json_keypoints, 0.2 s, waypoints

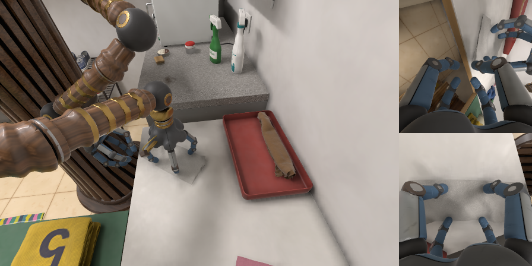R 569 -92 839, 0 1 -100, -56 83 1, 114, tips 0 -67 178, 67 1 178, 0 67 179, -67 0 179. L 392 -145 834, 77 6 -64, 39 74 55, 45, tips 0 33 179, 33 0 179, 0 -32 179, -32 0 179. Base. Camera 834 -444 1419, -26 62 -74, 94 33 -5
{"right": {"points": [569.2, -93.6, 959.1, 606.3, -147.6, 838.5, 530.9, -37.3, 839.8], "thumb": [0.0, -66.6, 178.2], "index": [66.7, 0.7, 178.5], "middle": [0.4, 66.6, 178.8], "ring": [-66.5, -0.2, 178.8]}, "left": {"points": [300.5, -152.5, 910.8, 405.3, -120.6, 851.9, 379.5, -169.0, 816.2], "thumb": [0.0, 32.6, 178.9], "index": [32.5, 0.0, 178.7], "middle": [0.0, -32.4, 179.3], "ring": [-32.5, -0.1, 179.0]}, "base": [0.0, 0.0, 0.000]}

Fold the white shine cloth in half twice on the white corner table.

{"right": {"points": [564.5, -96.1, 957.3, 607.7, -146.5, 837.1, 520.3, -45.3, 837.6], "thumb": [0.0, -66.6, 178.1], "index": [67.7, -0.4, 178.8], "middle": [1.8, 66.3, 179.0], "ring": [-66.8, -0.1, 179.1]}, "left": {"points": [300.6, -152.5, 910.8, 405.3, -120.7, 851.8, 379.6, -168.9, 816.2], "thumb": [0.0, 32.4, 178.9], "index": [32.7, 0.0, 178.7], "middle": [0.0, -32.5, 179.3], "ring": [-32.6, -0.1, 179.0]}, "base": [0.0, 0.1, 0.000]}
